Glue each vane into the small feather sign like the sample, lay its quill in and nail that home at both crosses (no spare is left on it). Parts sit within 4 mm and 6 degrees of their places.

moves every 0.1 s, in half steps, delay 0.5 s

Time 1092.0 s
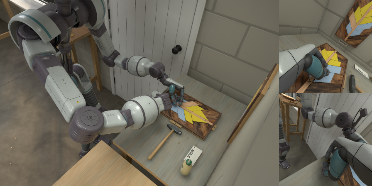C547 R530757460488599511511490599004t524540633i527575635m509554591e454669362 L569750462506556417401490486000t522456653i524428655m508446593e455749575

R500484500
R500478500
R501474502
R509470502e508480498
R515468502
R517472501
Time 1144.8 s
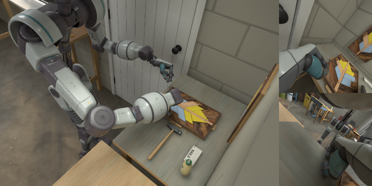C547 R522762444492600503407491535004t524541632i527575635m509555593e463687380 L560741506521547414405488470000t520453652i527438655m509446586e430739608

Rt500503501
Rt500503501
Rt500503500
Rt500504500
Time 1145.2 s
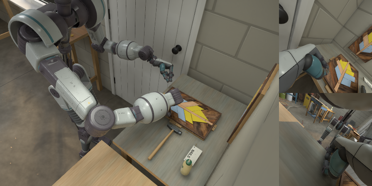C547 R522762444492600503407491535000t524544632i527569635m509555593e463687380 L560741506521547414405488470000t520453652i527438655m509446586e430740608

hold
Rt500499500
Rt500500499i500498499m500499499
Rt500502499i500497499m500499496
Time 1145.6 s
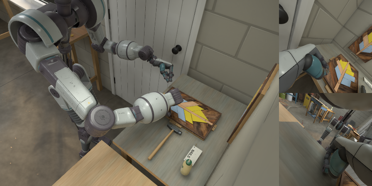C547 R522762444492600503407491535000t524547633i528566635m509555593e463687380 L560741506521547414405488470000t520453652i527438655m509446586e430740608

hold
Rm500500496
Rm500500496
hold
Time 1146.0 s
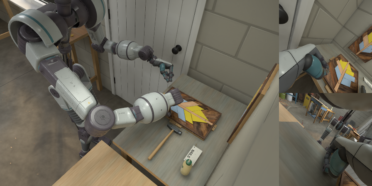C547 R522762444491600503407491535000t524548632i528566635m509555592e463687380 L560741506521547414405488470000t520453652i527438655m509446586e430740608

Rm500500496
hold
R500504500m500500497
R500498500m500501497
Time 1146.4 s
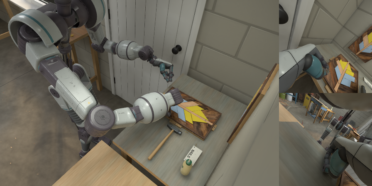C547 R522762444491600503407491535000t524548632i528566635m509554587e463687380 L560741506521547414405488470000t520453652i527438655m509446586e430740608

R500492500
R500486500e505482494
R500482500i501497498e508472491
R500480500e510472491
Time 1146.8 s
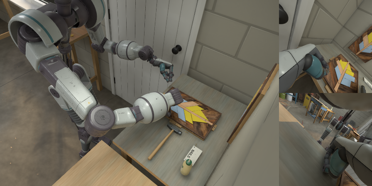C547 R522762444491600503407491535000t524548632i528565635m509554583e463687380 L560741506521547414405488470000t520453652i527438655m509446586e430740608

R498484501t500501500i500498499m500500501e508476491
R499482498m500500502
R501476498m500499503
R500476500
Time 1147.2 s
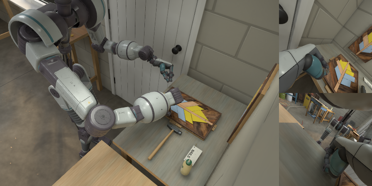C547 R522759444492600503407491535000t524549632i528565635m509555581e464684379 L560741506521547414405488470000t520453652i527438655m509446586e430739608

R500476500m500500502
R500484500
hold
R501500502m500500501
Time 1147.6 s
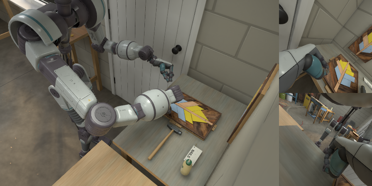C547 R522755444491600503407491535000t524549633i528565635m509555583e465680377 L560741506521547414405488470000t520453652i527438655m509446586e430739608

hold
hold
hold
L497508482502502499500
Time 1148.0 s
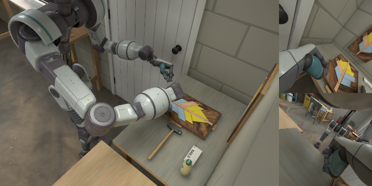C547 R522752444491600503407491535000t524548633i528565635m509555584e465679376 L560741506521547414405488470000t520453652i527438655m509446586e430739608

L494516464e507510481
L493522456502502501500t501498499e507514473
L491522457504504501500t501499500i500496501e505516469
L491520457504504501500i499495501m500500501e505516469
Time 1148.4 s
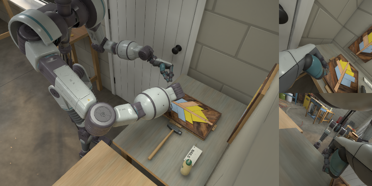C547 R522752444491600503407491535000t524548633i528565635m509555585e465679376 L560741506521547414405488470000t520453652i527438655m509446586e430740608

L491522457504504501500m500500502e505514469
L492518459m500500502e505514469
L494516466502502501500m500500502e505510475
L494514481502502501500e502506487
